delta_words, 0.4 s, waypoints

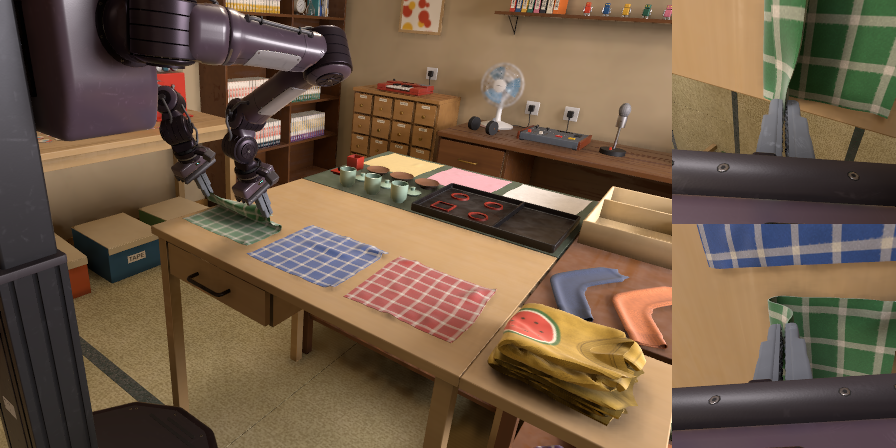R -153 485 1195, 26 90 34, -54 43 -72, 3. L -341 486 1326, 26 90 34, -56 43 -71, 3. Base. Camera 1332, 2 39 92, 100 -6 0

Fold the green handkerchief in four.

R left 13 down 19 near 16 tipaway 6 tipright 4 close 3 L left 13 down 18 near 17 tipaway 6 tipright 5 close 3 B500500500
